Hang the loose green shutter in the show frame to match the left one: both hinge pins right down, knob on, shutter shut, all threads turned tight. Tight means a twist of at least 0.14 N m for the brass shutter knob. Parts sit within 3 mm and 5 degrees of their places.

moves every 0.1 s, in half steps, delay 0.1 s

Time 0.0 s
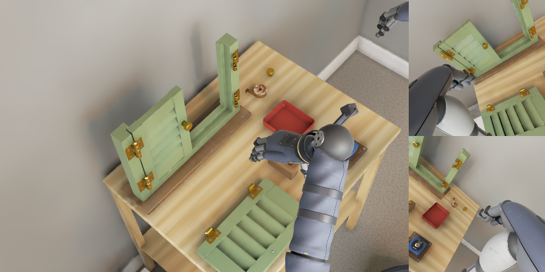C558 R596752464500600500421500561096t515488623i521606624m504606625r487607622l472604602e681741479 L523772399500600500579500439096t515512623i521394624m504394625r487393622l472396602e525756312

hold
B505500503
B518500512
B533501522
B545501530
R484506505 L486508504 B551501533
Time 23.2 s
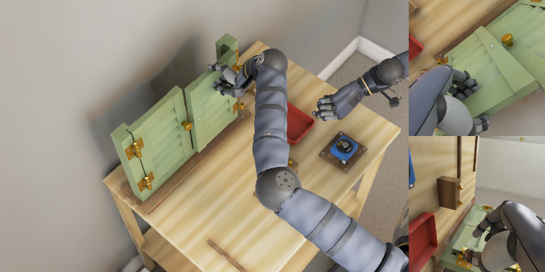C558 R557833477427557537454500411010t515529624i515564625m506543575r490540567l478539560e676784501 L483789478424521562487402517040t515476624i521421626m503421625r487421621l472425609e518760376

L487496513
L490496512
L495498507
hold
hold
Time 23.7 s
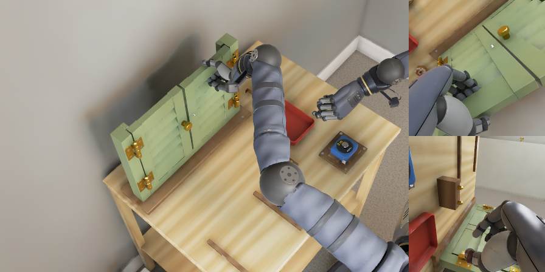C558 R557833477427557537454500411010t515529624i515564625m506543575r490540567l478539560e676784501 L480789481424520562487402516040t515476624i521421626m503421625r487421621l472425609e520761380

L502496499
hold
hold
L498496501500498500500
L496496502501496502500
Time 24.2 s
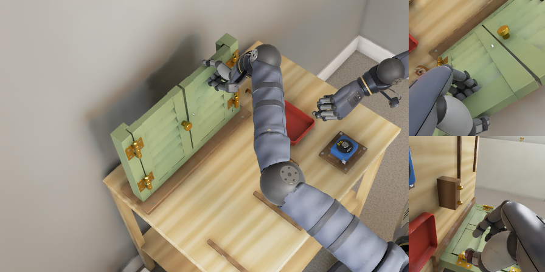C558 R557833477427557537455500411010t515529624i515564625m506543575r490540567l478539560e676784501 L480789481424520562487402516040t515476624i521421626m503421625r487421621l472425609e521761381

L497498504
L497498504501498502500
L498500501
hold
L498502501
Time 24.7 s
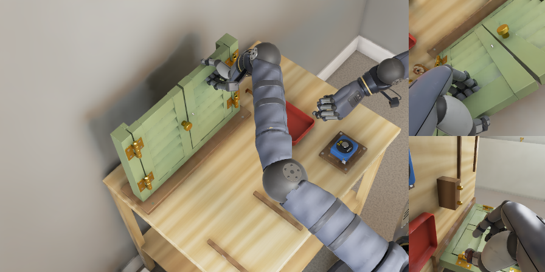C558 R557833477427557537455500411010t515529624i515564625m506543575r490540567l478539560e676784501 L479789482423520561487402516040t515476624i521421626m503421625r487421621l472425609e522762382

L498502501
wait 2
L500498500
L499496498
L501494497
L502494495
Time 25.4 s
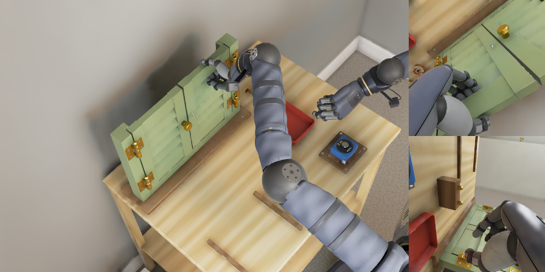C558 R557833477427557537455500411010t515529624i515564625m506543575r490540567l478539560e676784501 L479789482423520561487402516040t515476624i521422626m503422625r487421621l472425609e522762382

L501496497
L498498501
L498502501501500502500
L498504501
L498502501
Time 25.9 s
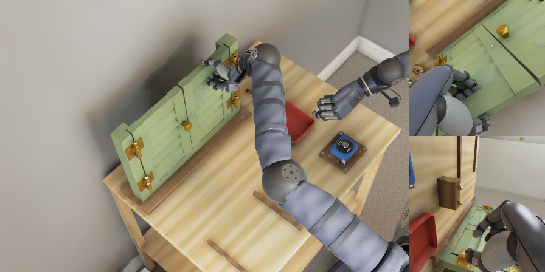C558 R557833477427557537455500411010t515529624i515564625m506543575r490540567l478539560e676784501 L479789482423519561488402516040t515476624i521422626m503422625r487421621l472425609e521762382

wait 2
L498502501t500483496i500511499m501506499r500502500
Lt500499500i500500501m500501500r500500501
Lt500501500i500498500m500498500r500498500l500498500
Lt500502500i500497500m500497500r500497500l500497500
L500502500500500500500t500503500i500496500m500496500r500496499l500495500
L500502500t500511500i500493500m500493501r500494500l500491500
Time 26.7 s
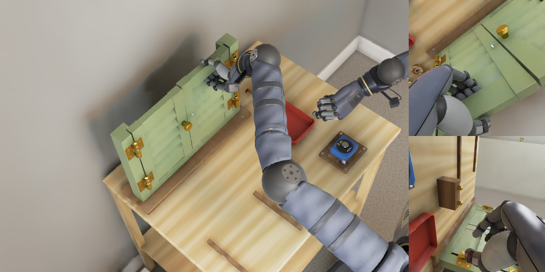C558 R557833477427557537455500411010t515529624i515564625m506543575r490540567l478539560e676784501 L479789482423519561488402515044t515478624i520420626m504420625r487419622l472424609e521762382

Lt500510500m500492500r500497500l500493500
Lt500507500i501493499m500492500r500501500
Lm501493500
Lm501494501
Lm501494501
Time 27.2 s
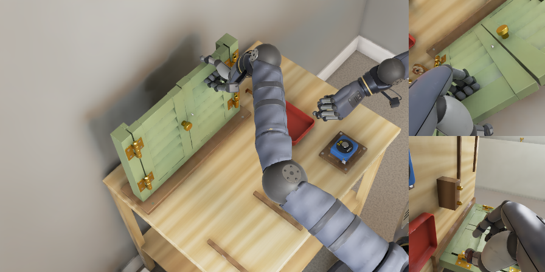C558 R557833477427557537455500411010t515529624i515564625m506543575r490540567l478539560e676784501 L479789481423519561488402515060t515488624i521413625m504415624r487416621l472416609e521762382

hold
L497504499i500502500m500493501
L499504498i500505500
Li500507500m500493501
L500504500m500494501
L502504499
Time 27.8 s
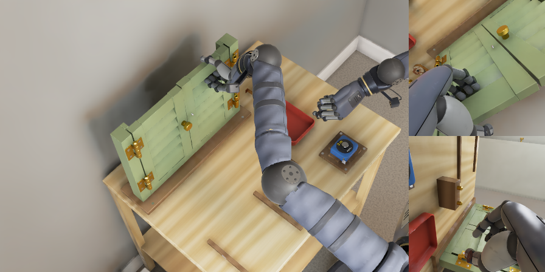C558 R557833477427557537455500411010t515529624i515564625m506543575r490540567l478539560e676784501 L480789481423519561488402515060t515489624i521416625m504412625r487417621l472416609e521762381

L501504497m499496501
L504502494
L509502491m499499501
L521500480m500503500
L537498466m500507499
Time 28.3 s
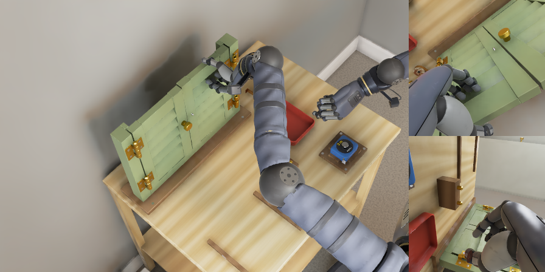C558 R557833477427557537455500411010t515529624i515564625m506543575r490540567l478539560e676784501 L481790480423519561488402515061t515489624i521418625m504408626r487417621l472416609e520762380

L539498454503500496500m501509499e475480454
L534500447505500493500
L523502439509502487500m500504500
L512500429514502479500
L501502421518502473500
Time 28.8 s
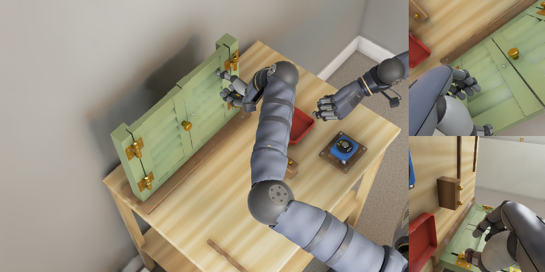C558 R557833477427557537455500411010t515529624i515564625m506543575r490540567l478539560e676784501 L490790467424520562483402512056t515489624i521418625m504418625r487417621l472416609e512758366

L496504417519502471500
L494504416519502471500
L494502416521502470500
L494504416521502470500e483532390
L492504417521502470500
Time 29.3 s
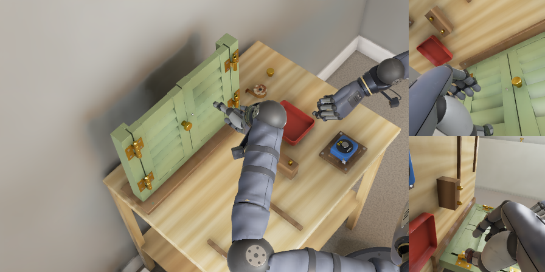C558 R557833477427557537455500411010t515529624i515564625m506543575r490540567l478539560e676784501 L490791445432528568458409495055t515489624i521418625m504418625r487417621l472416609e502766338

R496502491 L492502417521502470500
R484506477500498500500 L494504416521502470500
R472512458 L495504418521502470500
R460516442500496500500 L493504419521504470500
R454518431500496500500 L492504417521504470500
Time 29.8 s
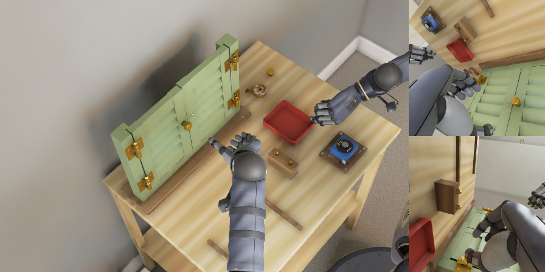C558 R554834472427557537455500410010t515529624i515564625m506543575r490540567l478539560e670785504 L489792422442532575434427480055t515489624i521418625m504418625r487417621l472416609e503776308

R453520428500496500500 L492506417521502470500e539530404
R454518429500496500500 L492506417521502470500e546524412
R455518433500496500500 L492504417521502470500
R462526441500496500500 L493504419521502470500
R471536454500496500500 L495504418521502470500
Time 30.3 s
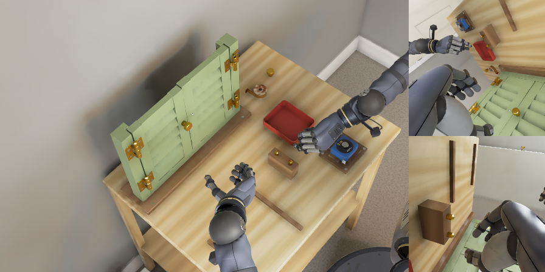C558 R541840453425557533459500409010t515529624i515564625m506543575r490540567l478539560e646798509 L488793399453532582416454470055t515489624i521418625m504418625r487417621l472416609e514785283

R482540473 L495504427519502475500
R495538489 L495502445515502481500
R500528500 L496502466509502487500
R501514502
L499500498
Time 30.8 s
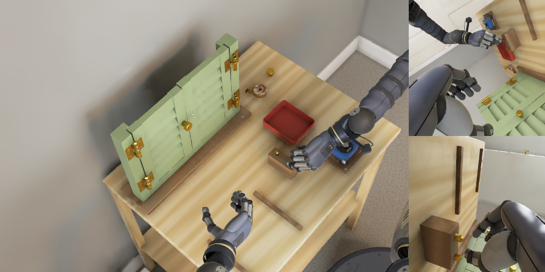C558 R536849446425557532461500408010t515529624i515564625m506543575r490540567l478539560e637807507 L487794382461528588408478466055t515489624i521418625m504418625r487417621l472416609e525787270

hold
hold
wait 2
L498502501
L498504501
hold
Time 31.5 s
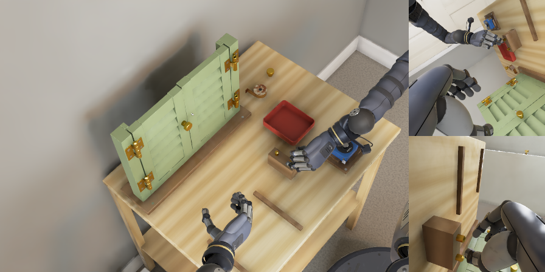C558 R536850446425557532461500408010t515529624i515564625m506543575r490540567l478539560e638807507 L487794382461529588408478466055t515489624i521418625m504418625r487417621l472416609e525787270

hold
hold
R500476500e497480504
R496454504e494468505
R477452521500506500500e486468507
R454458538500514500500
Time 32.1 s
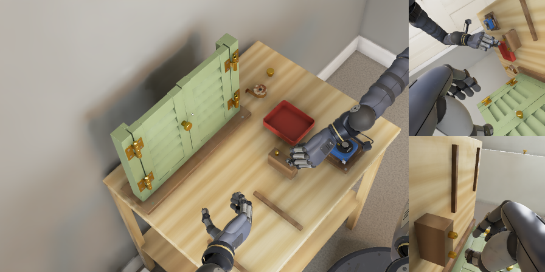C558 R536845446425557532461500408010t515529624i515564625m506543575r490540567l478539560e637803508 L487795382461529588408478466055t515489624i521418625m504418625r487417621l472416609e526786270

R436468556500518500500
R426480566500520500500
R423484570500520500500
R423486570501522502500
R423486570501522502500
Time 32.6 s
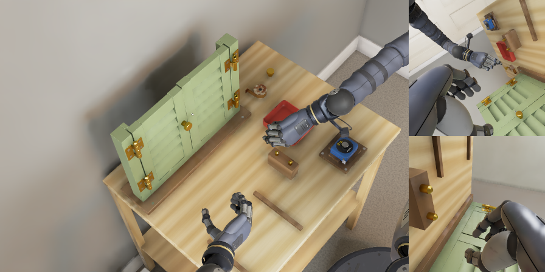C558 R519837462431558544446500416010t515529624i515564625m506543575r490540567l478539560e628799509 L487795382461529588408478466055t515489624i521418625m504418625r487417621l472416609e526787269

R424486567500520500500e449490492
R430488562500516500500e453488492
R440490555501512502500e460492491
R453494546501508502500e472494494
R466498535e478488496
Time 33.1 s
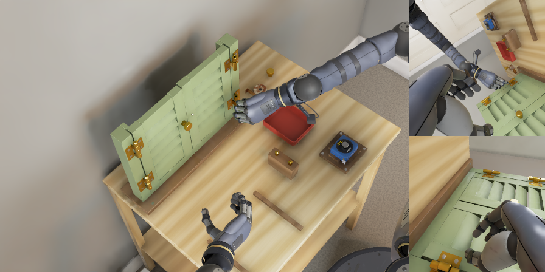C558 R499834480439557555433500426010t515529624i515564625m506543575r490540567l478539560e615797507 L486795382461529588408478466055t515489624i521418625m504418625r487417621l472416609e526786269

R475500526e485492496
R484500517
R491500509
hold
hold
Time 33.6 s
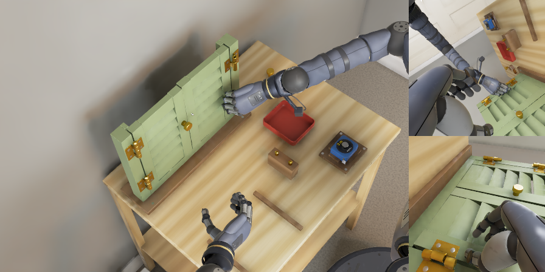C558 R493834487440557556432500427010t515529624i515564625m506543575r490540567l478540560e611795506 L487795382461529588408478466055t515489624i521418625m504418625r487417621l472416609e526786269

hold
R501500502
R500500504
R498500505
R496498506
R496500509
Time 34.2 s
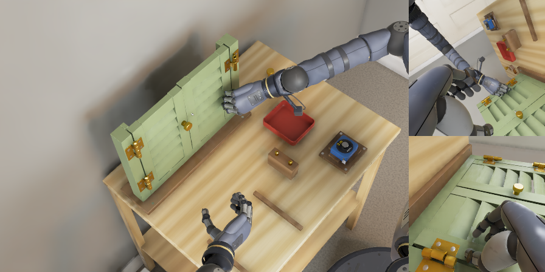C558 R493834488440557556432500427010t515529624i515564625m506543575r490540567l478539560e611795506 L487795382461529588408478466055t515489624i521418625m504418625r487417621l472416609e526786269

R496500509
R497500508
R496502509t498499500
R494502510t497498501 L499500503
R498502501t496498501
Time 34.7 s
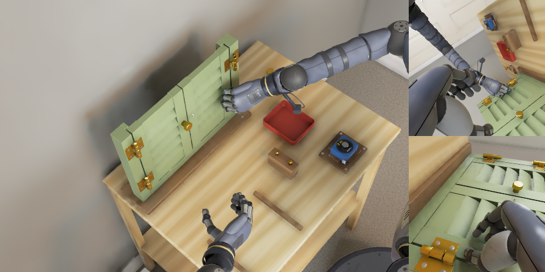C558 R492833489440557556432500427009t518530624i515564625m506543575r490540567l478540560e611794506 L487795382461529588408478466055t515489624i521418625m504418625r487417621l472416609e526786269

Rt495497501
L498502501
Rt496498500
Rt495498500
hold
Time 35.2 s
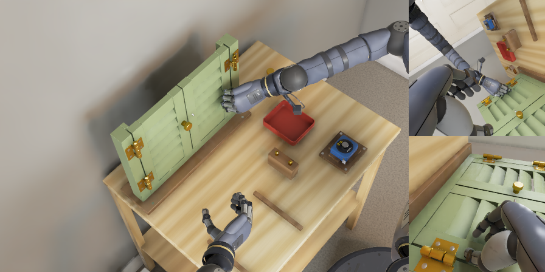C558 R492833488440557556432500427010t516529624i515564625m506543575r490540567l478539560e611795506 L487795382461529588408478466055t515489624i521418625m504418625r487417621l472416609e526786269

R501502502
R510502493t495497500
R522500482
R538502468499498498500t500499500
R551504454499496498500t503501500
R559508444500490500500t503502500
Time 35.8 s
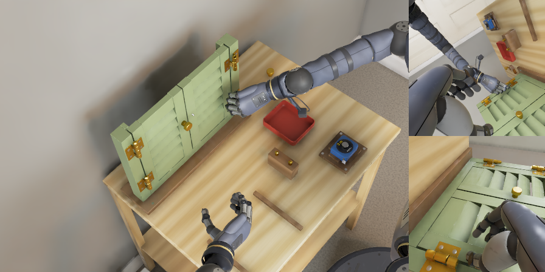C558 R497834485440557556432500427012t512527624i515564625m506543575r490540567l478540560e614796506 L487795382461529588408478466055t515489624i521418625m504418625r487417621l472416609e526786269

R565510438500486500500
R571514436500482500500t501501500
R573516432500480500500
R575518431500480500500
R575518431499480498500
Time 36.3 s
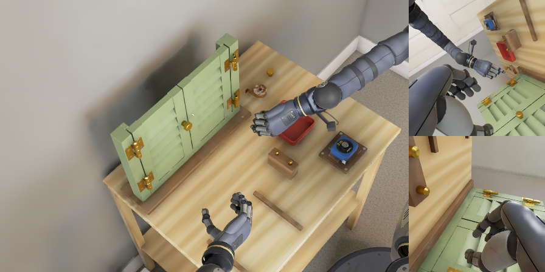C558 R515837467433557547443500418011t515528624i515564625m506543575r490540567l478540560e626799508 L487795382461529588408478466055t515489624i521418625m504418625r487417621l472416609e526786269

R573518432499480498500e538500504
R569520437500480500500
R555528448500484500500
R539536462499488498500
R521542480
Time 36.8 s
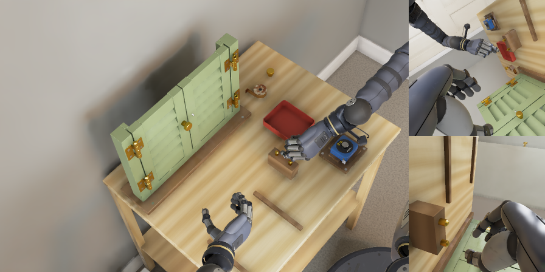C558 R534843449425557534458500409011t515528624i515564625m506543575r490540567l478540560e636802508 L487795382461529588408478466055t515489624i521418625m504418625r487417621l472416609e526786269

R506538495500498500500
R499522498
hold
hold
R501502502
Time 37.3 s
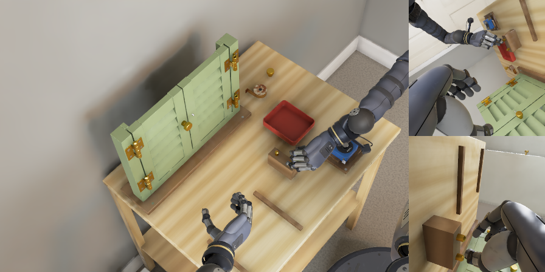C558 R536850446425557532461500408011t515528624i515564625m506543575r490540567l478540560e638806507 L487795382461529588408478466055t515489624i521418625m504418625r487417621l472416609e526786269

R500506500
R502510499
R502516499
R500522500
R499518498
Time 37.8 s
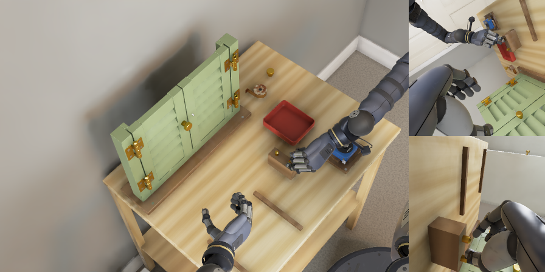C558 R537853446425557532461500408011t515528624i515564625m506543575r490540567l478540560e638808507 L487795382461529588408478466055t515489624i521418625m504418625r487417621l472416609e526786269

R500512500
hold
hold
hold
Rt500505500i500496500
hold
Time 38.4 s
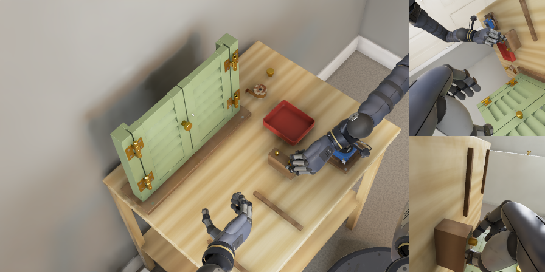C558 R536855446425557532461500408010t515529624i515564625m506543575r490540567l478540560e638809506 L487795382461529588408478466055t515489624i521418625m504418625r487417621l472416609e526786269

Rt500505500i500496500
Rt500505500i500496500
Rt500505500i500496500
Rt500505500i500496500
Rt500503499i500497499m500500499r500500499
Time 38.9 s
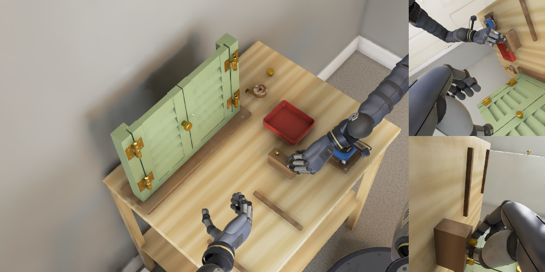C558 R536855446425557532461500408001t515535625i516559626m506543575r490540567l478540560e638809506 L487795382461529588408478466055t515489624i521418625m504418625r487417621l472416609e526786269

Rt501507497i501493497m500500498r500500498l501500498
Rt501511496i502489496m500500497r500500497
Rt502512496i502488496m500500497r500500497l501500497
R500492500m500500497r500500497
R500478500t501512496m500500497r500500497l500500498
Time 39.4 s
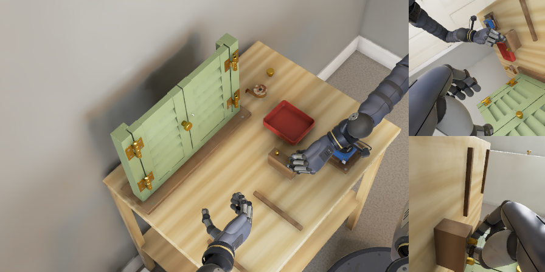C558 R536855446425557532461500408000t515536624i516558625m506544572r490540563l479540557e638809506 L487795382461529588408478466055t515489624i521418625m504418625r487417621l472416609e526786269

R500460500m500500497r500500497l500500498
R500442500m500500497r500500497l500500498
R500434500
R498432501m500500497r500501497l500501498
R491428513500502500500
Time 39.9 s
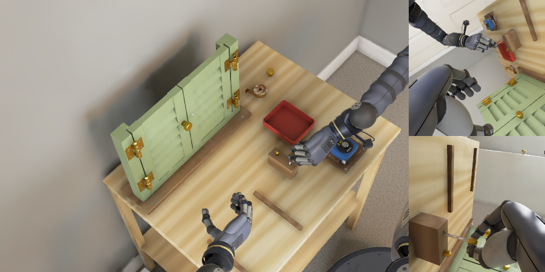C558 R536841446425557532461500408000t515537624i516558625m507544568r490540560l479540554e637803508 L487795382461529588408478466055t515489624i521418625m504418625r487417621l472416609e526786269

R480422528500508500500
R471420541500512500500m500500497r500501498l500501498e490448507
R463420547500512500500
R462418550500512500500
R462418550500514500500m500501499r499502499
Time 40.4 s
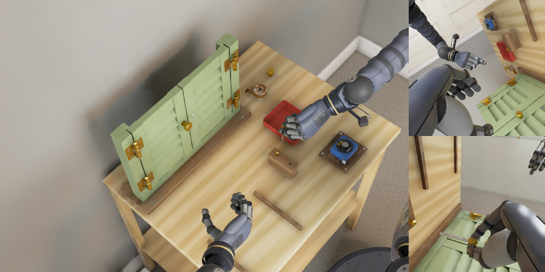C558 R529820456428557538453500412000t515537624i516558625m507544564r490541556l478541552e635790510 L487795382461529588408478466055t515489624i521418625m504418625r487417621l472416609e526787269

R462418550500514500500
R462418550500514500500
R463418552500514500500
R462420550500514500500
R462418550501514502500e475460495
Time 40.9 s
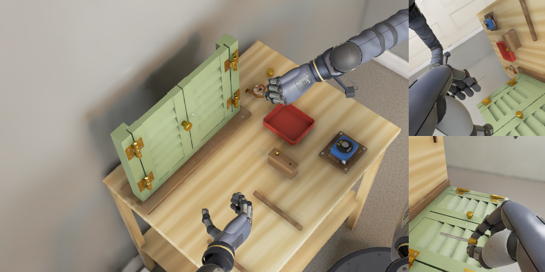C558 R519797471434558547442500418000t515537624i516558625m507545563r490543556l478542551e631780510 L487795382461529588408478466055t515489624i521418625m504418625r487417621l472416609e526787269

R462418550501514502500
R461424553500512500500
R461436551500510500500t502513495i502487495
R461452546501508502500
R462472541501506502500
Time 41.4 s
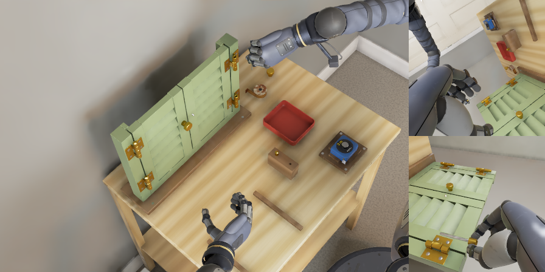C558 R509777485439558554433500425000t515537624i516558625m507545563r490543556l478542551e623770509 L487795382461529588408478466055t515489624i521418625m504418625r487417621l472416609e526786269

R466490535t502513496
R469498531
R473502527
R479502520
R486500512
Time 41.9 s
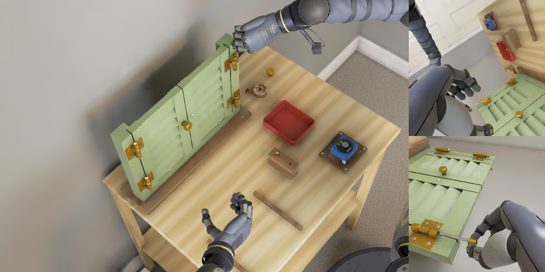C558 R500775494440558555432500427000t515536624i516558625m507545563r490543556l478542551e616770507 L487795382461529588408478466055t515489624i521418625m504418625r487417621l472416609e526786269

R496500504
hold
hold
hold
R498502501498500501500
R498506501
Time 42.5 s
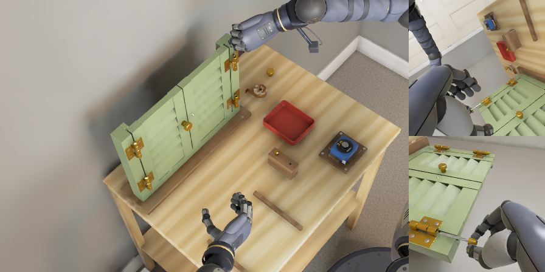C558 R499775495440557556432500427000t515536624i516558625m507545563r490543556l478542551e615770507 L487795382461529588408478466055t515489624i521418625m504418625r487417621l472416609e526786269

R498506501497500499500
R500506500
R500510500
R500514500
hold
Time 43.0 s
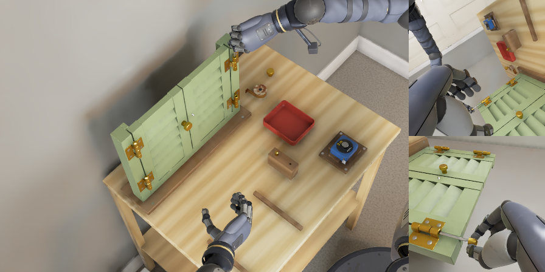C558 R498777495440558555432499427000t515536624i516558625m507545563r490543556l478542551e615771507 L487795382461529588408478466055t515489624i521418625m504418625r487417621l472416609e526786269

hold
hold
hold
R500500500t502516494i503485494
R500504500t503525489i504476489
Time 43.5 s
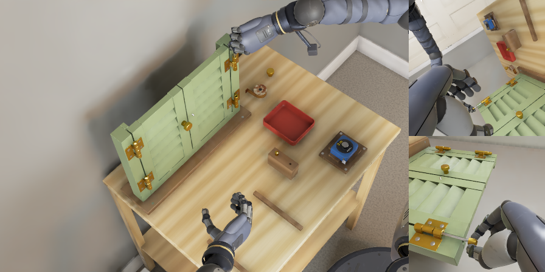C558 R498778495440558555432499427000t515536624i516558625m507545563r490543556l478542551e615772507 L487795382461529588408478466055t515489624i521418625m504418625r487417621l472416609e526786269

R500510500t503527488i505475488
R503512501e507496501
R503512501i503474487e505500502
R500508500e503502501
R500510500
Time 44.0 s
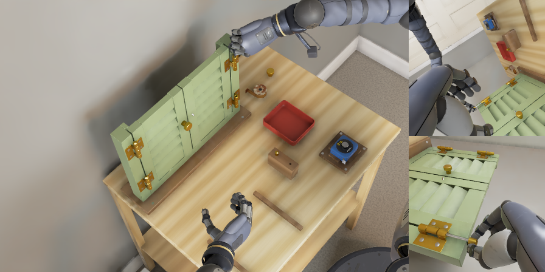C558 R499781495440558555432499427000t515537624i516557625m507545563r490543556l478542551e616772507 L487795382461529588408478466055t515489624i521418625m504418625r487417621l472416609e526786269

R501510502
R501510502 L500498500
R501514502
R501518502
R499522503t505525489
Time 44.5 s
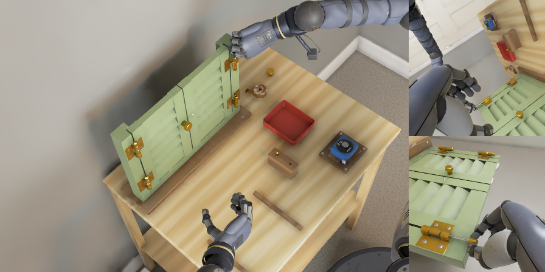C558 R499782494439558555432498427000t514538624i517558625m507545563r490543556l478542551e617772507 L487795382461529588408478466055t515489624i521418625m504418625r487417621l472416609e526787269

R497524504
R497518504
R501510502
R500512500t504523491i503477490m500500499l500500499
R500510500t503514495i501485494
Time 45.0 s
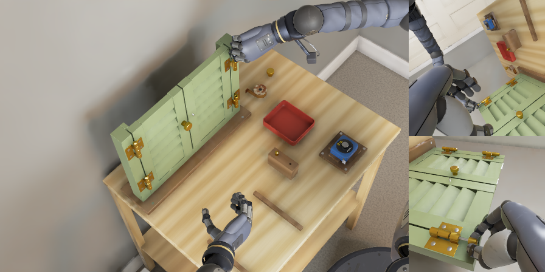C558 R499786495440558555432499427000t515537624i517557625m507545563r490543556l478542551e617774508 L487795382461529588408478466055t515489624i521418625m504418625r487417621l472416609e526787270

R500510500t503511497i501489496
R500510500
R500512500t503512496
R498512501
R498512501
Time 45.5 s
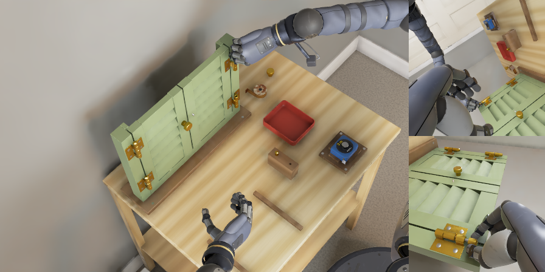C558 R499789495440558555432499427000t515536624i516558625m507545562r490543556l478542551e617775508 L487795382461529588408478466055t515489624i521418625m504418625r487417621l472416609e526787270

R500510500
hold
Rt503515495i502485495
Rt504517494i503483493
Rt504520492i503480491
Rt503516494i502484493
R501502502t501506498i501495498
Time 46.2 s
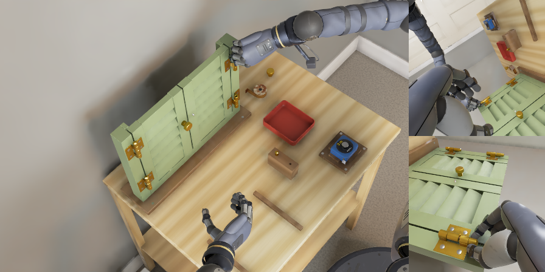C558 R499791495440558555432498427000t515537624i516557625m507545562r490543556l478542551e617776508 L487795382461529588408478466055t515489624i521418625m504418625r487417621l472416609e526787269

R501498502t500499500i500501500
Rt500497500i500502500
Rt500496500i500503500
Rt500495500i500504500
Rt500494500i499504500m500499505r500498504l501499504
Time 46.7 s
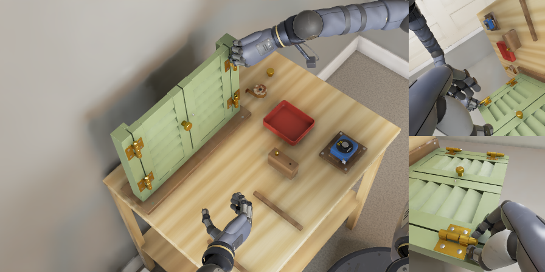C558 R499791495440558555432499427004t515534624i516561625m507545562r490543556l478542551e618776508 L487795382461529588408478466055t515489624i521418625m504418625r487417621l472416609e526787269

R502498499t500493500m500499504r500499504l500499503
R511496490t500494501m500499508r500498507l501498506
R522494478t500498500m500500504l500499503
R537490466t500501500r500500504
R546490457t500502500m499500502r500500502l500500502
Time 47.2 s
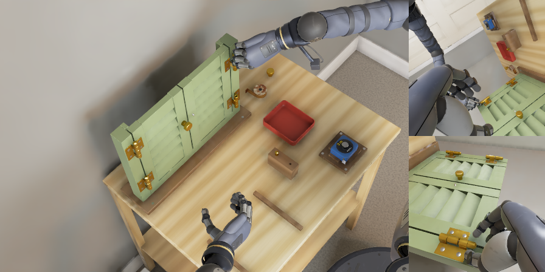C558 R502790492440558555432499427012t515527624i515565625m507544569r490540563l478539556e619776508 L487795382461529588408478466055t515489624i521418625m504418625r487417621l472416609e526787269

R547504454500498500500r500500502
R542526454500494500500m500500502
R536552455500490500500m500500502r500500502l501500502e527514504
R531570455500486500500m500500502
R528582457500484500500m500500502
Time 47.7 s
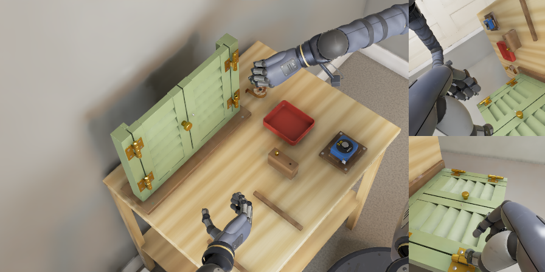C558 R513797479437558552436499423011t515529624i515565625m506543572r490541566l478539559e627778510 L487795382461529588408478466055t515489624i521418625m504418625r487417621l472416609e526786270

R528584457500484500500m500500502
R528584457502484499500
R527584455502484499500
R525584456499484498500
R526584458499484498500
